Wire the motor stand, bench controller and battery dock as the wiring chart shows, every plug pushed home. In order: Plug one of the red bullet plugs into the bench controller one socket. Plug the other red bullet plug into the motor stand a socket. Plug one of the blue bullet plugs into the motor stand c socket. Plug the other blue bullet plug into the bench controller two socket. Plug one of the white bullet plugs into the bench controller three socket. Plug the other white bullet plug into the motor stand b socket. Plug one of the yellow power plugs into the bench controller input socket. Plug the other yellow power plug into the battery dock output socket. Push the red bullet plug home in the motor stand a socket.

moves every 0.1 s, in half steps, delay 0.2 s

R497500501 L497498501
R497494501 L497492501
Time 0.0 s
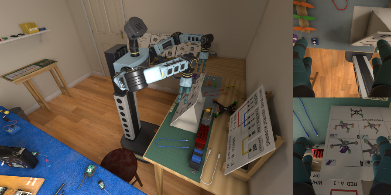C539 R549635419500600500540500592111t519434631i519566631m481566631r481434631e482581383 L603636509500600500460500408112t519566631i519434631m481434631r481566631e560593571

R497480501e502482501 L497478501e502482496
R498460499e502464501 L498460499e502464496
R498446499e502450501 L498446499e502448496
R496442500e502448501 L496444500e502446496
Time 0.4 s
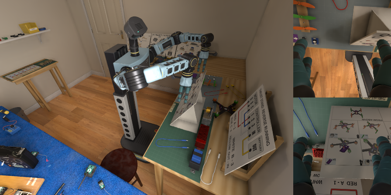C539 R550633419500600500540500592111t519434631i519566631m481566631r481434631e482580383 L603634509500600500460500408112t519566631i519434631m481434631r481566631e560593571

R496448500e502450501 L496448500e502448496
R497464501e503460499 L497464501e501460498
hold
hold
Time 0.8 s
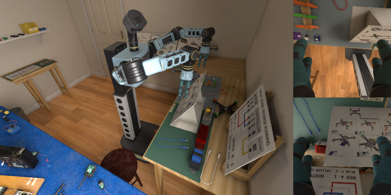C539 R549624419500600500540500592111t519434631i519566631m481566631r481434631e482571383 L603625509500600500460500408112t519566631i519434631m481434631r481566631e560583571

hold
hold
hold
hold
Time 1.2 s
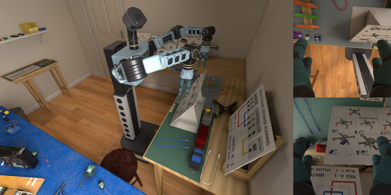C539 R550623419500600500540500592111t519434631i519566631m481566631r481434631e482568382 L603624509500600500460500408112t519566631i519434631m481434631r481566631e560581571

hold
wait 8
B503506495
B510516485
B518528474
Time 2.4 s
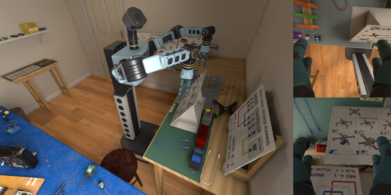C539 R549622419500600500540500592111t519434631i519566631m481566631r481434631e482568383 L603624509500600500460500408112t519566631i519434631m481434631r481566631e560581571

B524538465
B530546458
B533551453
B535553451
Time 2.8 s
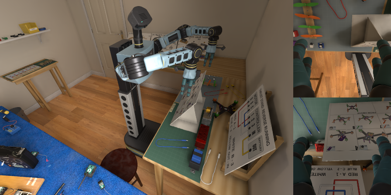C539 R557623421500600500549500587111t519434631i519566631m481566631r481434631e486568391 L619624505500600500451500413112t519566631i519434631m481434631r481566631e582581571

B533552452
B530547456
B525539463
B519529473
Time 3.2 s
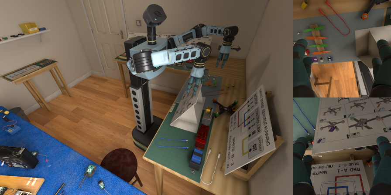C539 R566623422500600500559500580111t519434631i519566631m481566631r481434631e491568399 L639624498500600500441500420112t519566631i519434631m481434631r481566631e606581568

B511517484
hold
hold
hold
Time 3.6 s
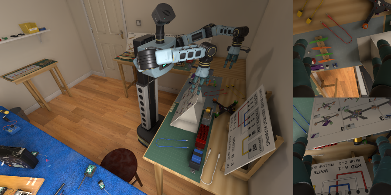C539 R571623421500600500565500576111t519434631i519566631m481566631r481434631e495568405 L649624492500600500435500424112t519566631i519434631m481434631r481566631e625580564

hold
hold
hold
hold
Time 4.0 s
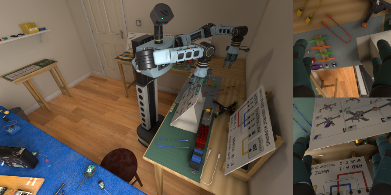C539 R570622421500600500565500576111t519434631i519566631m481566631r481434631e495568406 L648624492500600500435500424112t519566631i519434631m481434631r481566631e624581564

hold
R501496507503486499500t500503500i500497500m500497500r500503500 Lt500497500i500504500m500504500r500496500
R509496515505470498500t500512500i500488500m500488500r500512500 Lt500488500i500512500m500512500r500488500
R517494521508454497500 Lt500488500i500512500m500512500r500488500
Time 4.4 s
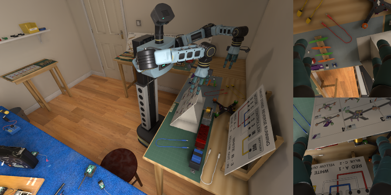C539 R571622422500600500563500577111t519435631i519565631m481565631r481435631e496568406 L648624492500600500435500424112t519565631i519435631m481435631r481565631e624581564

R521494525508446497500t500511500i500489500m500489500r500511500 Lt500489500i500511500m500511500r500489500
R521492527510442498500t500511499i500490499m500490499r500510499 Lt500489500i500511500m500511500r500489500
R520492529511440496500t500511500i500489500m500489500r500511500 Lt500489497i500511498m500511498r500489498
R520492529511440496500t500511500i500489500m500489500r500511500 Lt500489492i500511494m500511494r500489494
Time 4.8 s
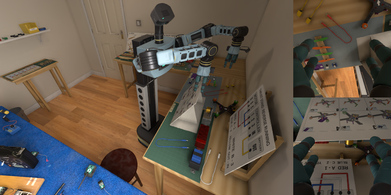C539 R574621426500600505537495593086t519449631i519552631m481552631r481448631e499570406 L648624492500600500435500424086t519551631i519448631m481448631r481552631e624581564

R521494527511440496500t500512500i500488500m500488500r500512500 Lt500486485i500512487m500512487r500488487
R521496527511442496500t500512500i500489500m500489500r500511500 Lt500485484i500516483m500516483r500484483
R521498527511442496500t500512500i500489500m500489500r500511500 Lt500488487i500514485m500514485r500486485
R521500527512442499500t500512500i500488500m500488500r500512500 Lt500491491i500510489m500510489r500489489
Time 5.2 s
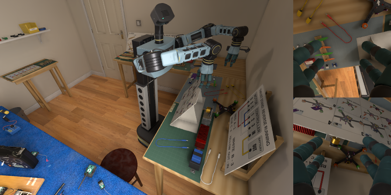C539 R578620430499599511505489599062t519462631i519540631m481540631r481460631e503571406 L648624492500600500435500424058t519536621i519461624m481461624r481539624e624581564

R520502524512440503500t500507500i500488500m500488500r500512500 Lt500492495i500508493m500508493r500491493
R520506524513442506500t500505500i500493500m500493500r500507500 Lt500491498i500508496m500508496r500492496
R518508524512442508500t500504500i500494500m500494500r500506500 Lt500496499i500509498m500509498r500491498
R518510524512442508500t500504499i500495499m500495499r500505499 Lt500495500i500506499m500506499r500494499
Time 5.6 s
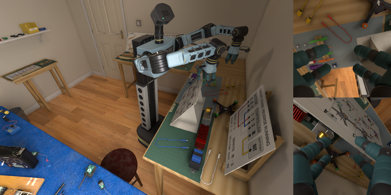C539 R582620435493598517469482593037t519474631i519528632m481528632r481472632e510574408 L648624492500600500435500424032t519523609i519475610m481475610r481525610e624581564

R518512524512442508500t500511497i500485495m500485495r500515495 Li500505500m500505500r500495500
R518514524511442509500t500501500i500498500m500498500r500502500 Lt500496498i500505497m500505497r500495497
R516514523511442509500t500498501 Lt500499500i500501500m500501500r500499500
R516512523512444508500 Li500501500m500501500
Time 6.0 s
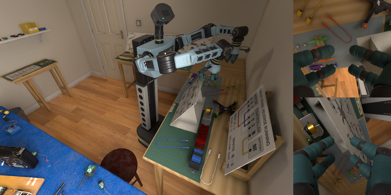C539 R586623439479596520437471572018t519483630i519517629m481517629r481483629e522578413 L648624492500600500435500424017t519517609i519483609m481483609r481517609e624581564

R512512521510450507500e547504541 Lt500500501r500501501
R510510516508460506500e537494539
R506506511505470504500i500501500m500501500r500499500e527492532
hold
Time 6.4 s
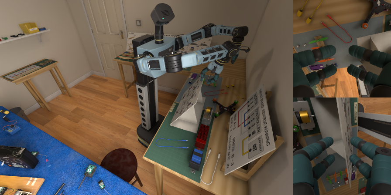C539 R589625443468593518420463547027t519478631i519522631m481522631r481478631e530579420 L648624492500600500435500424016t519516609i519484609m481484609r481516609e624581564

hold
R498500499501498498500
hold
hold
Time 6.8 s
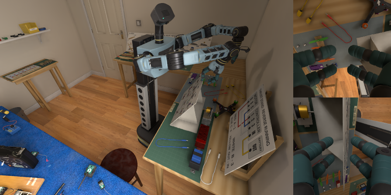C539 R589625444466593517417462541028t519478631i519522631m481522631r481478631e532579422 L648624492500600500435500424016t519516609i519484609m481484609r481516609e624581564

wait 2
R493498501 L496498500
L494498499
hold
R494498499
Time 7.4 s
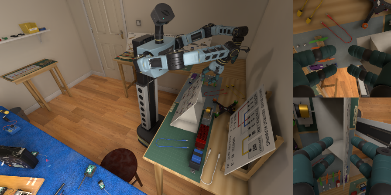C539 R589625444466593517417462540028t519478631i519522631m481522631r481478631e532579422 L648624492500600500435500424016t519516609i519484609m481484609r481516609e624581564

hold
L497498501
hold
R495508502
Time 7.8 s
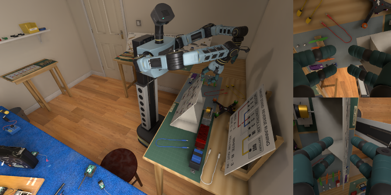C539 R589625444466593517417462540028t519478631i519522631m481522631r481478631e531579422 L648624492500600500435500424016t519516609i519484609m481484609r481516609e624581564

R489524506
R482538510
R478544510 L496498500
R475544511
R473544512500500500500
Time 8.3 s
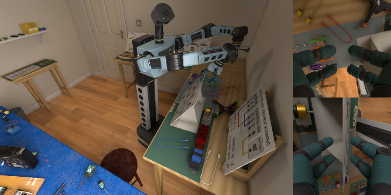C539 R588629445466593517416462540028t519478631i519522631m481522631r481478631e531580421 L648624492500600500435500424016t519516609i519484609m481484609r481516609e624581564

R473544512
R475542511
R481532507
R487518505
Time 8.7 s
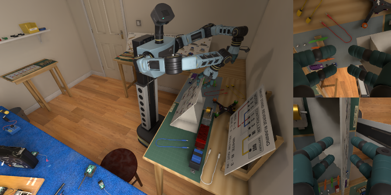C539 R584637447466593516416462540028t519478631i519522631m481522631r481478631e528583417 L648624492500600500435500424016t519516609i519484609m481484609r481516609e624581564

hold
R496500500
hold
hold
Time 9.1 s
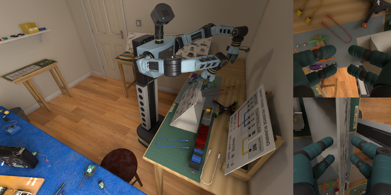C539 R582641448466593517417462540028t519478631i519522631m481522631r481478631e527584415 L648624492500600500435500424016t519516609i519484609m481484609r481516609e624581564

Rt500505500i500495500m500495500r500505500
hold
Rt500505500i500495500m500495500r500505500
Rt500505500i500495500m500495500r500505500
Rt500505500i500495500m500495500r500505500
Rt500505500i500495500m500495500r500505500
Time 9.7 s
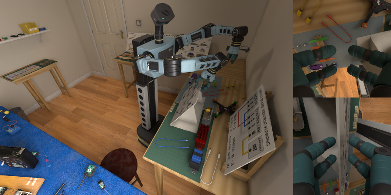C539 R582641447466593517417462540019t519482631i519518631m481518631r481482631e527584415 L648624492500600500435500424016t519516609i519484609m481484609r481516609e624581564

Rt500505500i500495500m500495500r500505500
Rt500505500i500495500m500495500r500505500
Rt500505500i500495500m500495500r500505500
Rt500506500i500495500m500495500r500505500
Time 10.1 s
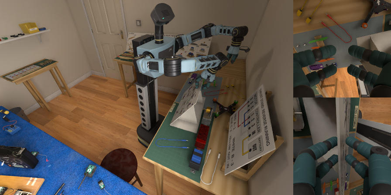C539 R582641448466593517417462540008t519488631i519513631m481513631r481487631e527584415 L648624492500600500435500424016t519516609i519484609m481484609r481516609e624581564

Ri500495500m500495500r500505500
Rt500507497i500490496m500490496r500509496
Rt500519488i500472482m500472482r500527483
Rt500529478i500459465m500460465r500539466
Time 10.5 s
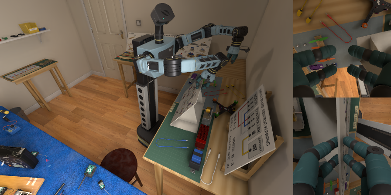C539 R582641447466593517417462540000t519493632i519509632m481509632r481492632e527584415 L648624492500600500435500424016t519516609i519484609m481484609r481516609e624581564

Rt500531476i500457460m500458460r500542461
Rt500530477i500458461m500459462r500541462
hold
Ri500459462
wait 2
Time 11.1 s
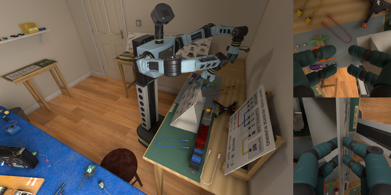C539 R582641448466593517417462540000t519494630i519506630m481506630r481494630e527584415 L648624492500600500435500424016t519516609i519484609m481484609r481516609e624581564

R487478505
R478458510
R468442512
R465438508
R456440495498502499500
R446444480
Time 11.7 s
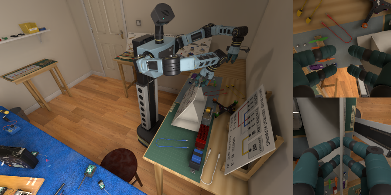C539 R578635449466593516416463540000t519495630i519507630m481506630r481494630e524580414 L648624492500600500435500424016t519516609i519484609m481484609r481516609e624581564

R430454455498504499500
R420464435499506497500
R411468420497506497500t500529479i500458461e400488459
R409472415497506497500
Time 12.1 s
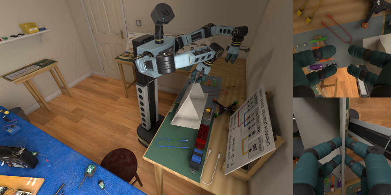C539 R571627446468593516417464542000t519495630i519507631m481506630r481494630e516577410 L648624492500600500435500424016t519516609i519484609m481484609r481516609e624581564

R410472413496506498500
R412472414496506498500
R415474413496506498500
R415474411496506498500e404500494
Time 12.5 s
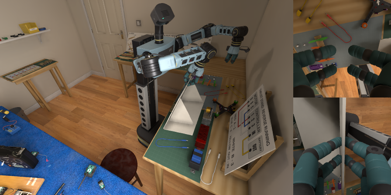C539 R555622431472595516417467546000t519495630i519507631m481506630r481494630e497576402 L648624492500600500435500424016t519516609i519484609m481484609r481516609e624581564

R417474407496508498500e410500501
R420474406495508496500e418512502
R422476405495506496500e428520503
R425476404495506496500e434506510
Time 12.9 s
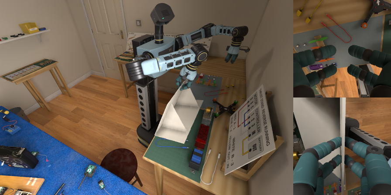C539 R539617413475596515419471550000t519495630i519507631m481506630r481494630e476578400 L648624492500600500435500424016t519516609i519484609m481484609r481516609e624581564

R426478402496506498500e442486517
R426476402495508498500e448476522
R426476402495508498500e457476522
R426476402495506496500e464478521
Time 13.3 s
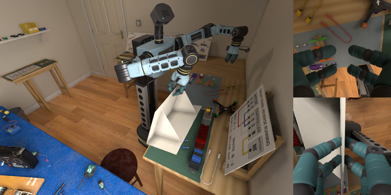C539 R527613396479597515420474554000t519495630i519507631m481506630r481494630e464578403 L648624492500600500435500424016t519516609i519484609m481484609r481516609e624581564

R426476402495506496500e475480517
R427476401495506498500e482482516
R426476402493508497500e493482510
R426476402493508497500e501484507
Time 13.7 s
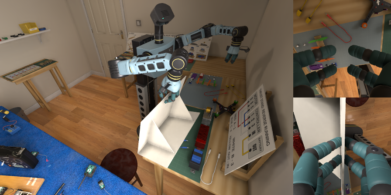C539 R516610380482597514421477557000t519495630i519507631m481506630r481494630e459575405 L648624492500600500435500424016t519516609i519484609m481484609r481516609e624581564

R428476408493506497500e510484502
R433478415495506498500
R446480431t500528480i500458460m500459461r500540463
R461486449496504500500
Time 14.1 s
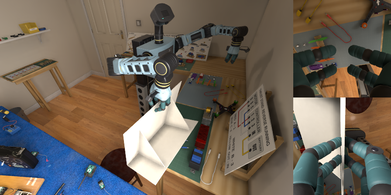C539 R503607362485598513424480562000t519495630i519507631m481506630r481494630e458573407 L648624492500600500435500424016t519516609i519484609m481484609r481516609e624581564

R478490472
hold
hold
hold
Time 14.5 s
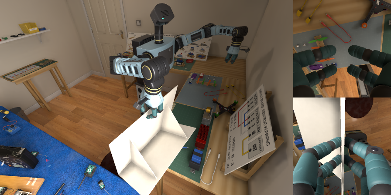C539 R496605352487598512425482564000t519495630i519507631m481506630r481494630e461572406 L647624492500600500435500424016t519516609i519484609m481484609r481516609e624581564

hold
hold
R498496504498500499500
L497500501499500502500
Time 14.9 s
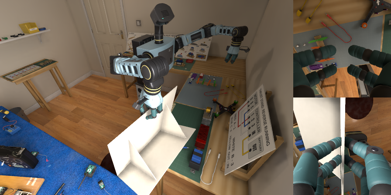C539 R496604351486598512425482564000t519495630i519507631m481506630r481494630e461572406 L647623492500600500435500424016t519516609i519484609m481484609r481516609e624581564

L489508495495498506500
L476520480487492514500
L458534463479484528500
L435542446470476541500e506524501
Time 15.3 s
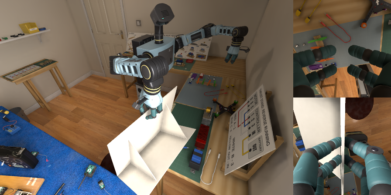C539 R495604351487599511425483564000t519495630i519507631m481506630r481494630e461572406 L646624491498600499436498423016t519516609i519484609m481484609r481516609e625582564

L413544430463464558500e506530505
L398538414458450573500e507538510
L392524405458434593500e508552512
L400506397463416611500e506560516
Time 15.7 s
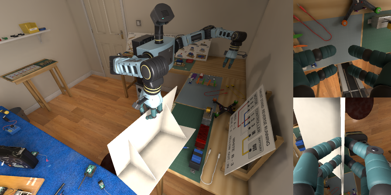C539 R495604351487599511425483564000t519495630i519507631m481506630r481494630e461572406 L637631481479596483449474418016t519516609i519484609m481484609r481516609e625585564

L424488397472400628500e503562517
L466482401484384646500e502566525
L517492413499370662500e496566533
L570524438517360675500
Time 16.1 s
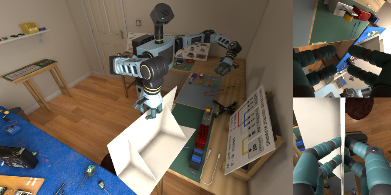C539 R495604351487599511425483564000t519495630i519507631m481506630r481494630e461572406 L618632462446564445516444419016t519516609i519484609m481484609r481516609e626594566

L613570468529356678500
R500496504 L635606502536356668500
L633620532539364641500
L614610554544376606500e489528524
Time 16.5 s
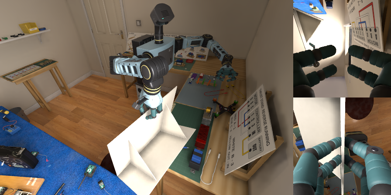C539 R495604351487599511425483564000t519495630i519507631m481506630r481494630e461572406 L627634448469519407595512471016t519516609i519484609m481484609r481516609e625605572

L584594571550394578500e492518518
L548586588559412564500e493512515
L511580602564428558500e495508511
L475572612570442554500e498506505
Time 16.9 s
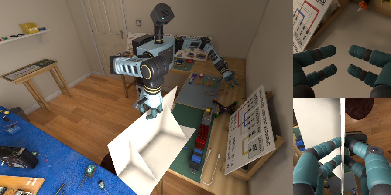C539 R496604351487599511425483564000t519495630i519507631m481506630r481494630e461572406 L649653454524539411555570546016t519516609i519484609m481484609r481516609e623611576

Rt500527481i500458459 L449562617571456552500e498506505
L429546617570470549500e499502502
L421532616567480546500e499502502
L420516608562488542500e500502500
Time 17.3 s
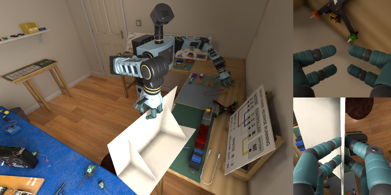C539 R496604351487599511425483564000t519495630i519506630m481506630r481494630e461572406 L648667474532578446507555583016t519516609i519484609m481484609r481516609e622612579

L425504598554494536500e499506497
L433496584546498530500e499508497
L447492568538500524500
L462492551529502518500
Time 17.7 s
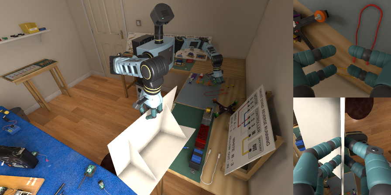C539 R496604351487599511425483564000t519495630i519506630m481506630r481494630e461572406 L634672493513597481488521597016t519516609i519484609m481484609r481516609e622612580

L477492531518502513500
L488496517
hold
hold
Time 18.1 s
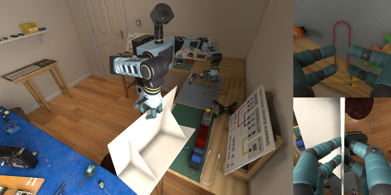C539 R496604351487599511425483564000t519495630i519506630m481506630r481494630e461572406 L626670503501600498488502599016t519516609i519484609m481484609r481516609e622612580

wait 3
L501500503
L502500505
hold
hold
